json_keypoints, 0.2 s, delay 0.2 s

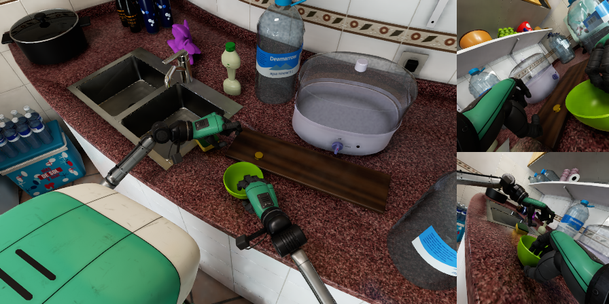R 457 -53 45, 32 48 -81, 68 48 55, 31, tips 15 24 124, 21 70 125, 4 71 125, -12 70 122, -28 72 109. L 602 35 101, 38 -53 -76, -45 62 -65, 25, tips 16 -19 107, 16 -74 107, 6 -44 74, -10 -40 66, -22 -39 59. Camera 56 -203 799, 56 26 -79, 38 -93 -4
{"right": {"points": [417.8, -111.1, 143.2, 439.2, -65.6, 31.2, 474.1, -41.1, 59.6], "thumb": [14.9, 23.9, 124.4], "index": [21.0, 69.7, 125.3], "middle": [4.1, 70.5, 125.0], "ring": [-12.4, 69.9, 121.8], "little": [-27.5, 71.7, 109.3]}, "left": {"points": [556.1, 97.8, 192.7, 591.5, 48.7, 86.7, 611.6, 20.9, 115.7], "thumb": [15.9, -19.0, 106.7], "index": [16.5, -74.3, 107.2], "middle": [6.0, -43.6, 74.2], "ring": [-9.7, -40.5, 66.3], "little": [-21.6, -39.1, 59.2]}}

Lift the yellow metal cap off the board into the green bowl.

{"right": {"points": [421.3, -107.0, 129.9, 445.7, -59.4, 20.4, 475.0, -38.9, 44.2], "thumb": [15.0, 29.9, 123.3], "index": [21.0, 64.9, 125.3], "middle": [4.1, 67.7, 125.0], "ring": [-12.4, 67.2, 121.8], "little": [-27.5, 69.0, 109.3]}, "left": {"points": [556.0, 97.8, 193.2, 591.4, 48.5, 87.3, 611.4, 21.0, 116.2], "thumb": [15.9, -19.0, 106.2], "index": [16.3, -74.6, 107.1], "middle": [6.0, -43.6, 74.1], "ring": [-9.7, -40.6, 66.3], "little": [-21.5, -39.1, 59.1]}}
